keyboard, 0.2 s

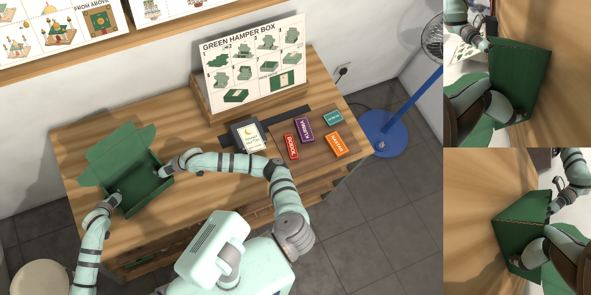R -142 1579 585, -35 77 52, -79 6 -61, 3, tips 9 30 103, 16 46 103, 2 46 104. L -323 1576 465, -42 78 46, -74 -1 -67, 6, tips 10 -28 103, 17 -46 103, 4 -46 104. Base. Camera 1604, 5 92 39, 100 -6 0

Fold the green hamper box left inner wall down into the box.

R> x3 L> r6 x6 thumb 3 -17 -12 index -1 11 -6 middle 0 6 -3
